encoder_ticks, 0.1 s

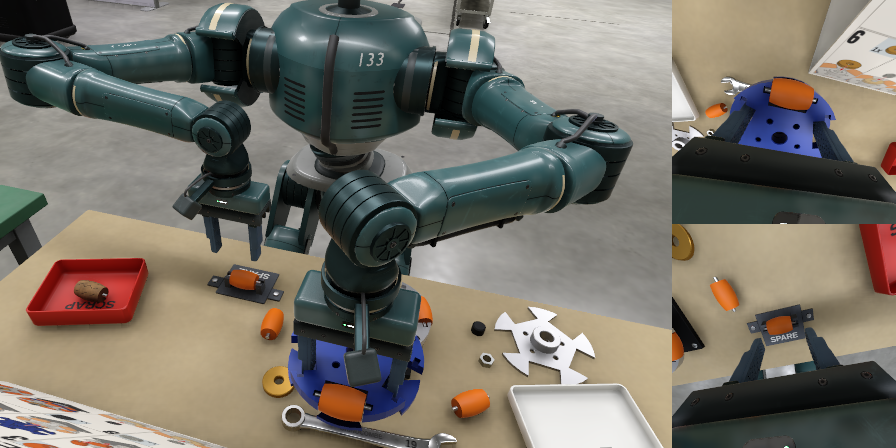R joints 97 36 -97 124 -87 85 -92, 342 -96 895, 0 0 -100, 0 -100 0, 58. L joints 96 25 -89 72 -86 95 -133, 557 139 953, 0 0 -100, 0 -100 0, 82. Torso joints 327. Base. Camera 837 174 1369, -78 -17 -61, -25 97 5
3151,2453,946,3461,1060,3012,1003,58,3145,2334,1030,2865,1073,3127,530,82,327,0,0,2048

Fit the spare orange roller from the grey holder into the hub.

3138,2439,940,3463,1044,3001,1015,58,3147,2333,1031,2862,1077,3132,529,70,327,0,0,2048
